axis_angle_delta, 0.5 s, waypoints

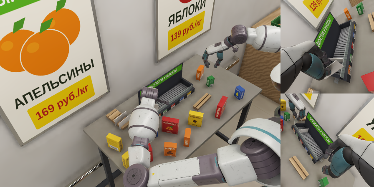R 619 -330 264, 0 0 -100, 88 47 0, 24, tips 21 36 153, 34 80 155, 9 80 154. L 728 92 135, 17 5 -98, -64 76 -7, 0, tips 22 -49 153, 34 -67 154, 9 -67 154. Base. Camera -105 829 1338, 55 -44 -70, -66 -75 -5

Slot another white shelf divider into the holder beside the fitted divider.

right position: 0.1 0.0 0.0; gripper: 2.5; thumb: 0.0 -0.1 0.0; index: 0.0 0.0 0.0; middle: 0.0 0.0 0.0
left position: 2.7 -10.9 -0.5; rotation: -0.01 0.02 -1.00 38.3; thumb: 0.3 -2.6 -1.0; index: -0.3 1.2 -0.5; middle: -0.2 1.3 -0.6
base: 0.0 0.0 0.0
